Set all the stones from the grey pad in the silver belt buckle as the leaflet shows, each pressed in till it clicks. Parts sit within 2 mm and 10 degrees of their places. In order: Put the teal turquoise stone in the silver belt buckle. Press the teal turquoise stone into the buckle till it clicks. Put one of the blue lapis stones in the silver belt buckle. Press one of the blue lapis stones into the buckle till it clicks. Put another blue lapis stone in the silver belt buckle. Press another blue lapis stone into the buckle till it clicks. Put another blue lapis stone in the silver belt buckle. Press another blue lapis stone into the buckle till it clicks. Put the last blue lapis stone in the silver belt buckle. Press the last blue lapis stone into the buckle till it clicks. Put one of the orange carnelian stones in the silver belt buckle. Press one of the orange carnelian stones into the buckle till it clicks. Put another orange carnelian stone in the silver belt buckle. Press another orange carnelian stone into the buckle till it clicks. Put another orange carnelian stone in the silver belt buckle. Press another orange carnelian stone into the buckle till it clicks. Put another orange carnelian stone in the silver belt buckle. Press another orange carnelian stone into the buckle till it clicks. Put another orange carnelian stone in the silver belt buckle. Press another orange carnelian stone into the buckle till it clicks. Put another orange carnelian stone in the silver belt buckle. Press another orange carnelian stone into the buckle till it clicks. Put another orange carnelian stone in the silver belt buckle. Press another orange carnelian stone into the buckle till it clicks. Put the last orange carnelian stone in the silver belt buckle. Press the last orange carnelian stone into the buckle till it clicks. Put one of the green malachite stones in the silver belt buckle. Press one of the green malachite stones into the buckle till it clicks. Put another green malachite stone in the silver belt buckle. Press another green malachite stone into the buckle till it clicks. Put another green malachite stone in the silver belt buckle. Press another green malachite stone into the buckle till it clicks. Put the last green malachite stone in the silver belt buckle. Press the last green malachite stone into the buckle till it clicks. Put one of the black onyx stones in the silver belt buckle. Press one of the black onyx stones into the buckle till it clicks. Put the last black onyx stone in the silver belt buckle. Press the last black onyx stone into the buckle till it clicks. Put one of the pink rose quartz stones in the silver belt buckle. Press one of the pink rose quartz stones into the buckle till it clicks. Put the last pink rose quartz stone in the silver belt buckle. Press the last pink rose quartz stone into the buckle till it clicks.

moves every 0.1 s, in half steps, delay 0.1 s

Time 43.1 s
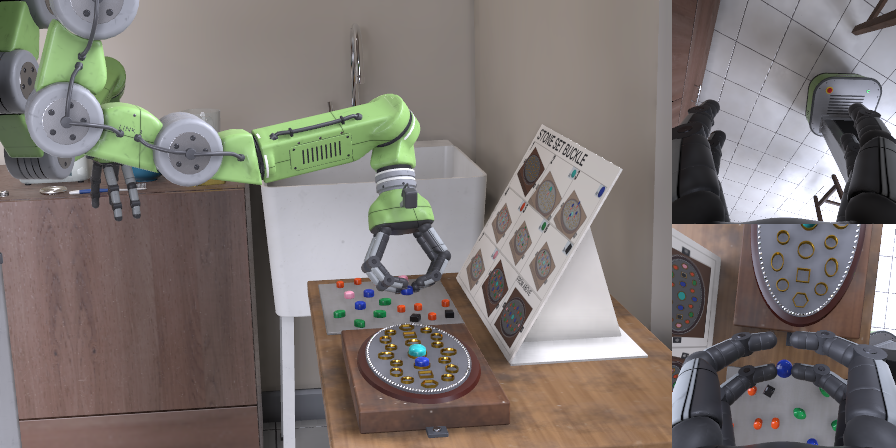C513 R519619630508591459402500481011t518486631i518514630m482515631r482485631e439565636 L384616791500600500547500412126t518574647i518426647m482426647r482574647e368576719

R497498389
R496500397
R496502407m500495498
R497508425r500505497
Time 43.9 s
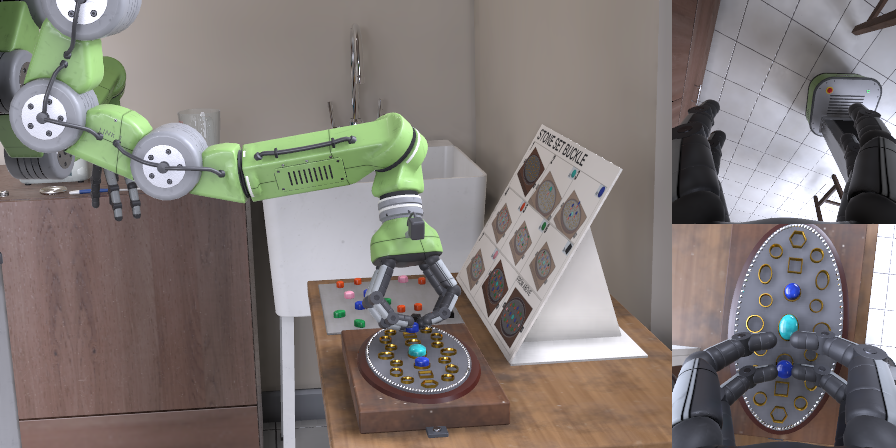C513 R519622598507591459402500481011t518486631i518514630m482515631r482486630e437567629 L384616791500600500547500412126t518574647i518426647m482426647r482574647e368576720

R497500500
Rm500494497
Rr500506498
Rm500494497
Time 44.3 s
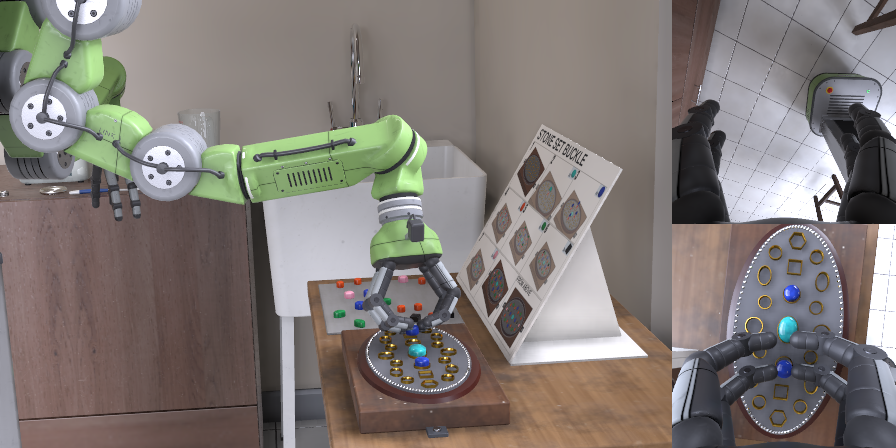C513 R518622598508591459402500481011t518486631i518514630m482515631r482486631e437567629 L384616791500600500547500412126t518574647i518426647m482426647r482574647e368576719

R498504499
R498514499m500494497r500506497
R498518499
R497516500
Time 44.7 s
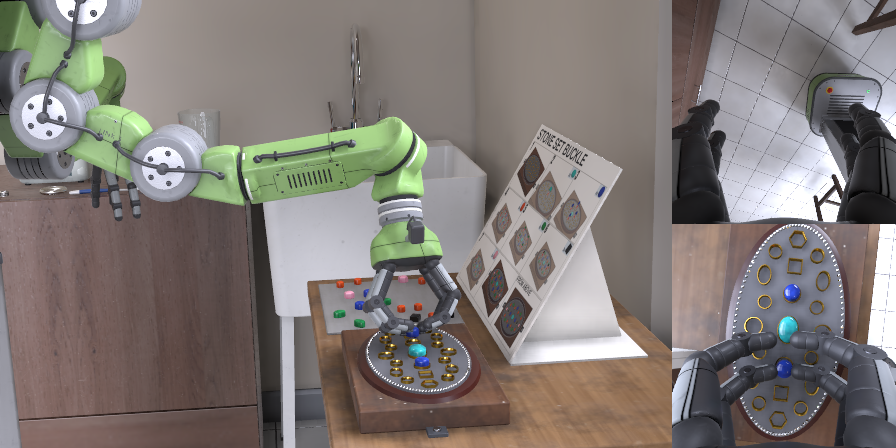C513 R518624598507591459402500482011t518486631i518514630m482514631r482486631e437568629 L384616791500600500547500412126t518574647i518426647m482426647r482574647e368576719

R500508500m500493497
Rr500506497
R497504500
hold
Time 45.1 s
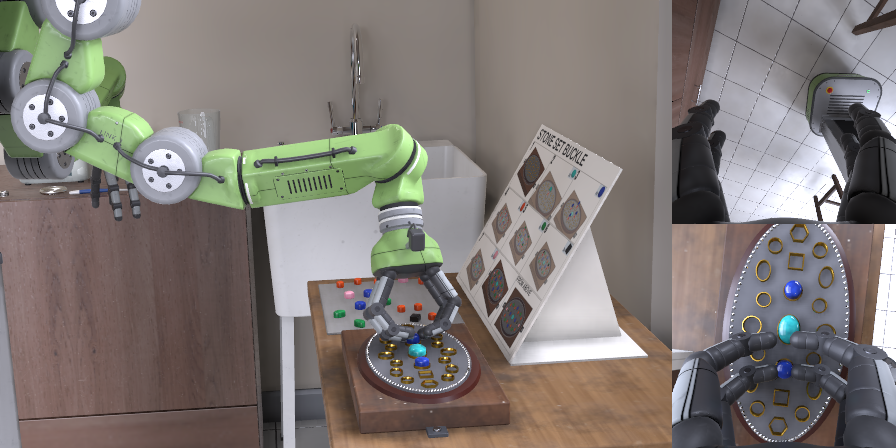C513 R519625598508591459402500481011t518486631i518514630m482514630r482486630e437568629 L384616791500600500547500412126t518574647i518426647m482426647r482574647e368576719

Rt500499500i500501500m500494497
Rt500493500i500507500m500500498r500500498
Rt500492500i500508500m500503498r500497498
Rm500504499r500495499
Rm500504500r500495500
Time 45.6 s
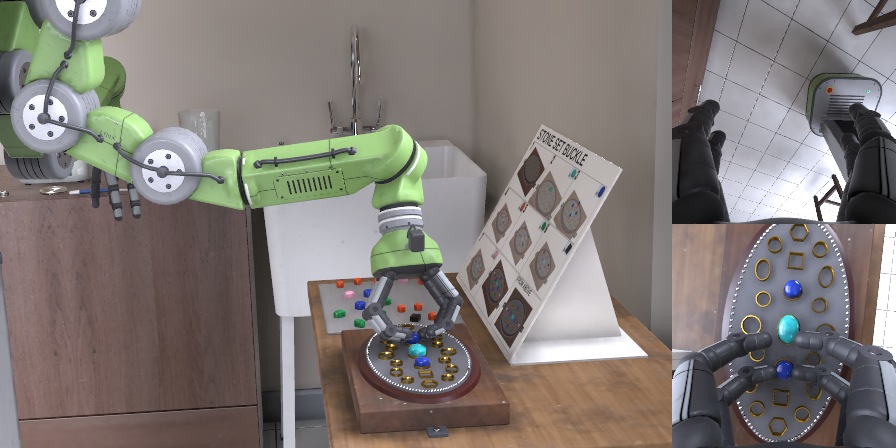C513 R519626598508591459402500481024t518480631i518520630m482516629r482484628e437568629 L384616791500600500547500412126t518574647i518426647m482426647r482574647e368576720

Rm500504501r500495501
Rm500503502r500497502
hold
hold
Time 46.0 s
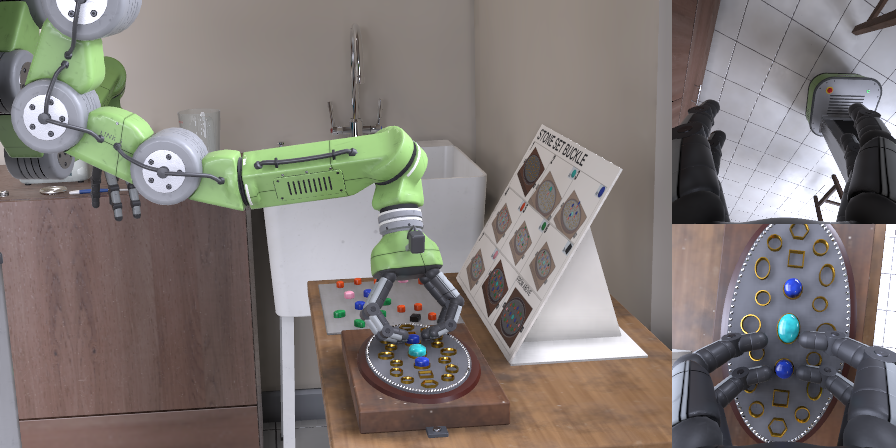C513 R519626598508591459402500481027t518478631i518522630m482521630r482479630e437568629 L384616791500600500547500412126t518574647i518426647m482426647r482574647e368576720

R498494499m500501500
R498486499
R498482499
R497480500
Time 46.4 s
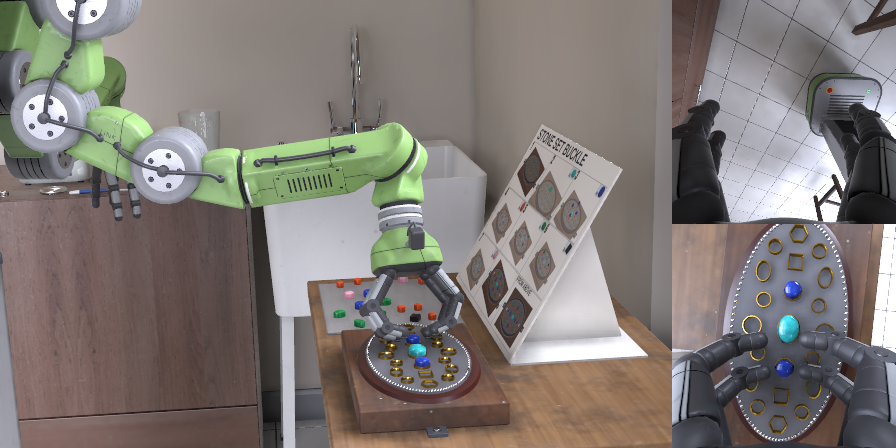C513 R519624598508591459402500481027t518478631i518522630m482521631r482478631e437568629 L384616791500600500547500412126t518574647i518426647m482426647r482574647e368576720

R498484499
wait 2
Rt500501500
Rt500505500i500495500m500495500r500505500
R497500497t500505500
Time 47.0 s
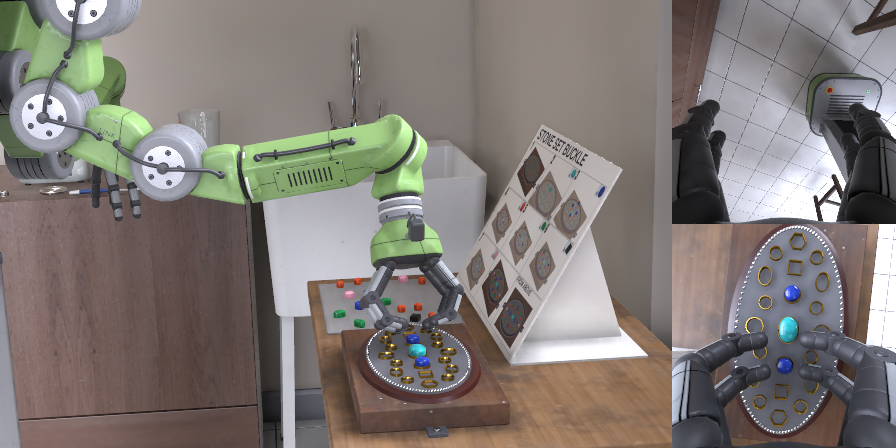C513 R519622598508591459402500481026t518479631i518522630m482521631r482479631e437567629 L384616791500600500547500412126t518574647i518426647m482426647r482574647e368576720

Rt500504500i500495500m500495500r500505500
Rt500503500i500495500m500495500r500505500
R498500499i500495500m500495500r500505500
Rt500503500i500495500m500495500r500505500
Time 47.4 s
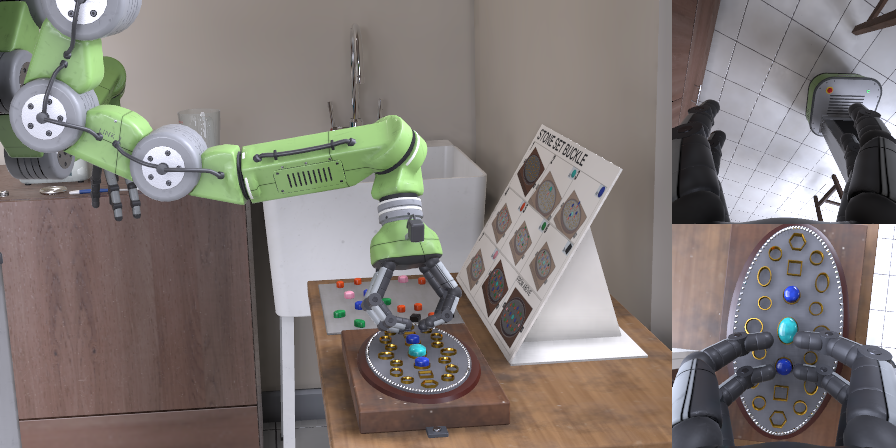C513 R518622598508591459402500481014t518484631i518515631m482515631r482485631e437567629 L384616791500600500547500412126t518574647i518426647m482426647r482574647e368576719

Rt500503500i500495500m500495500r500505500
R498500499t500504500i500495500m500495500r500505500
Rt500504500i500495500m500495500r500505500
R498502499t500504500i500495500m500495500r500505500
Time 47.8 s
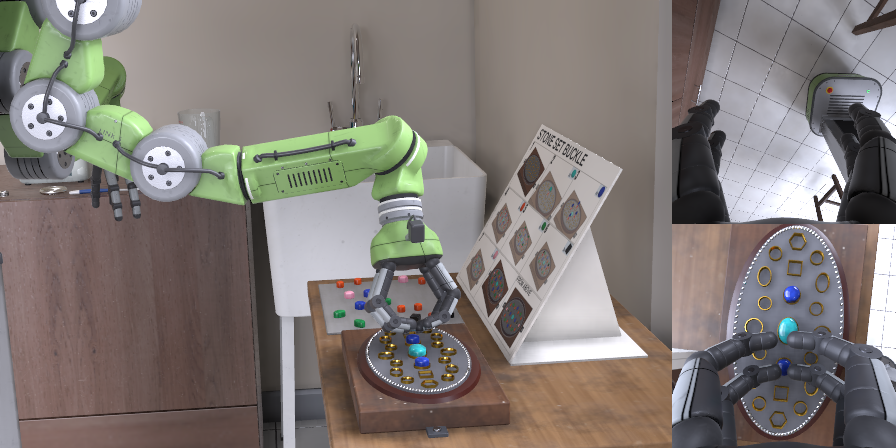C513 R519622598508591459402500481004t518488631i518509631m482509631r482491631e437567629 L384616791500600500547500412126t518574647i518426647m482426647r482574647e368576719

R500510497t500504500i500496500m500496500r500504500
R498518496t500505500i500497500m500497500
R498526493t500502500i500499500m500499500r500501500
R499534492t500502498i500496497m500495498r500504498
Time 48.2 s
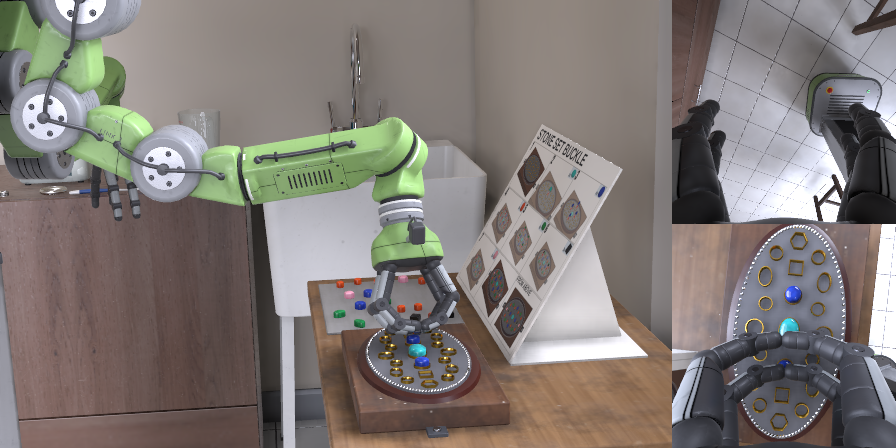C513 R519623598508591459402500481000t518493632i518506631m482507630r482493630e437568629 L384616792500600500547500412126t518574647i518426647m482426647r482574647e368576719

R499534492i500495497m500495499r500505499
hold
hold
R495514496r500504501
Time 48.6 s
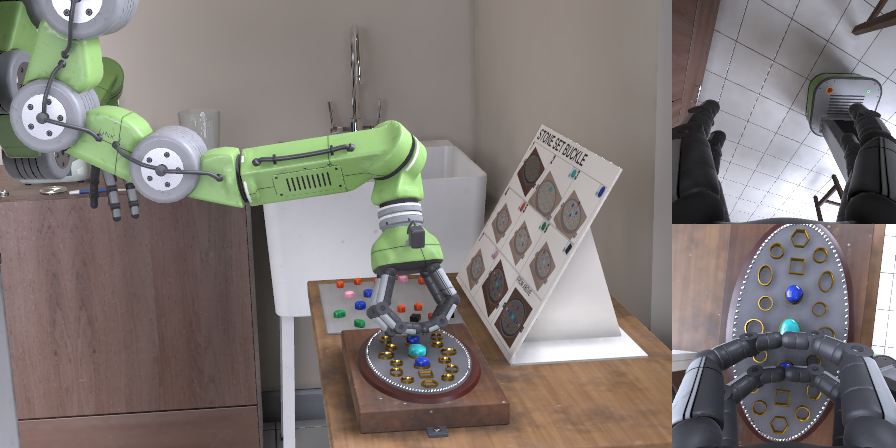C513 R519624597509591460402501481000t518492631i518505630m482508628r482494628e438568629 L383617792500600500547500412126t518574647i518426647m482426647r482574647e368576719

R495498503t500498499i500501499m500499502r500499502
R494484526496496502500t500491501i500510500m500508502r500491502
R493472553497492500500t500488501i500515501m500514502r500486502
R488472578498486499500t500490501i500514501m500513501
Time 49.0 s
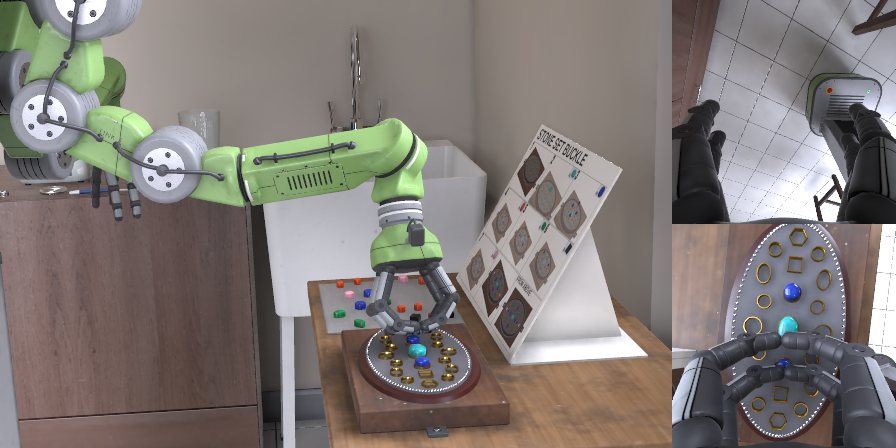C513 R519622601508591459402500479006t518487631i518510630m482511630r482489630e435567630 L385616791500600500547500412126t518574647i518426647m482426647r482574647e368576719

R486482594500482500500
R485494601500480500500t500498499r500497500
R488498601500480500500m500501500
R488502601500480500500
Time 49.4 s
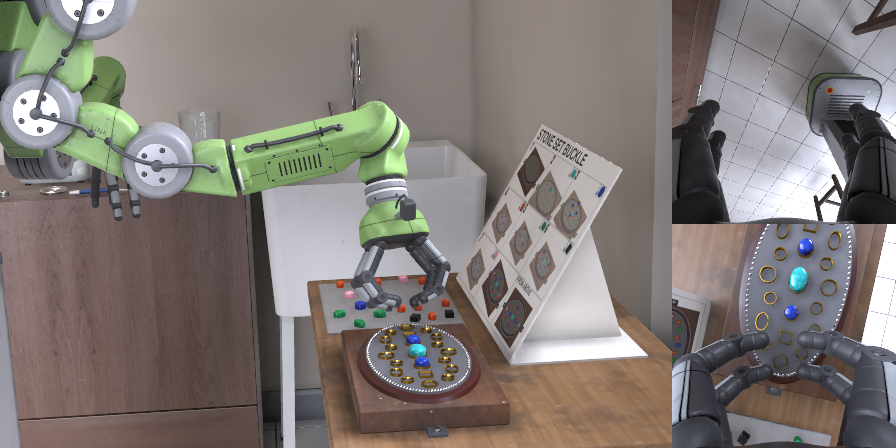C513 R516619620514590460406500467025t518479631i518521631m482521631r482480631e431567634 L384616792500600500547500412126t518574647i518426647m482426647r482574647e368576720

R489500599502480501500
R488500601502480501500
R488500601502480501500
R486500600503480500500
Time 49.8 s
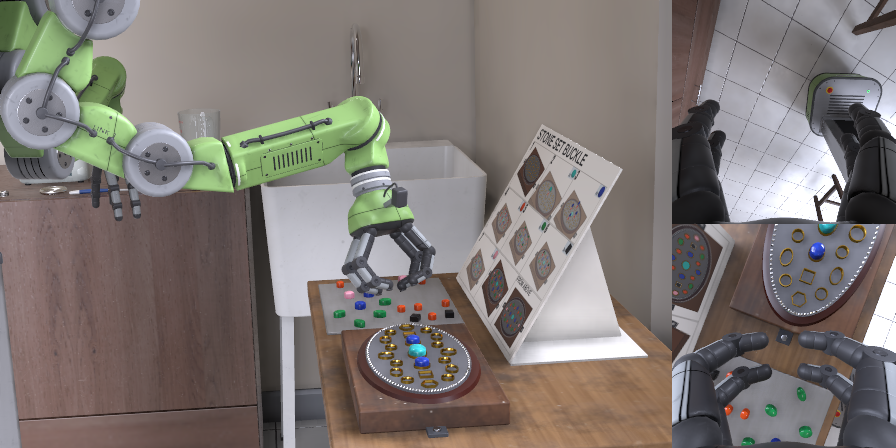C513 R514619641519590462411499454026t518479630i518521631m482521631r482479631e430567637 L384616791500600500547500412126t518574647i518426647m482426647r482574647e368576719

R488500601503480500500
R486502600502480501500
R486504600502480501500
R486512600503480500500
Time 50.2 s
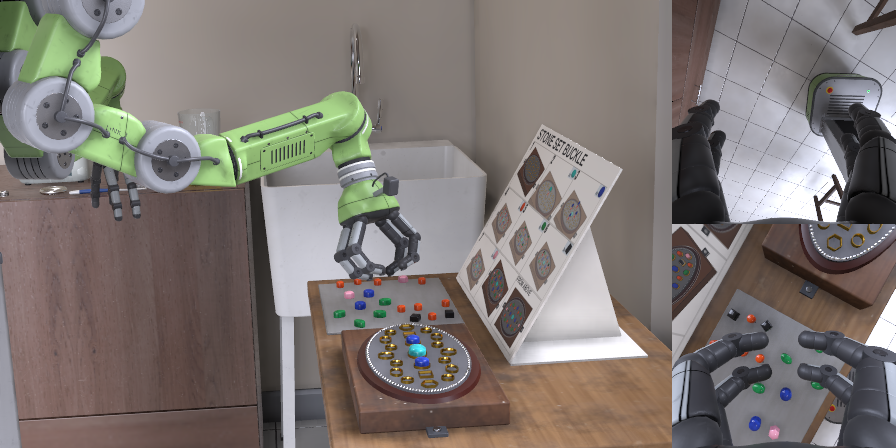C513 R512620662524590465419499442026t518479630i518521631m482521631r482479631e432567643 L384616791500600500547500412126t518574647i518426647m482426647r482574647e368576719

R487520595503480500500
R491532581503478500500
R492540563503480500500
R495542537500484500500
